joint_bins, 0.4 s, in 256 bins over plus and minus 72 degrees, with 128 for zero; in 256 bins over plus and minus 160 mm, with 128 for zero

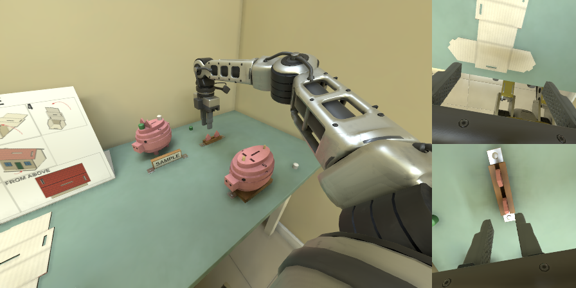R joints 109 35 -116 52 -69 88 101, 578 -330 92, 0 0 -100, -100 -4 0, 31. L joints 149 52 -115 115 131 -98 58, 321 211 242, 0 0 -100, 0 -100 0, 110. Torso joints 238. Base. Head -35 35. Camera 112 -50 369, 67 -47 -57, -57 -82 0

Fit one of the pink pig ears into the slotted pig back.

125 130 127 133 127 123 131 46 128 128 128 128 128 128 128 255 128 128 128 128 128 128
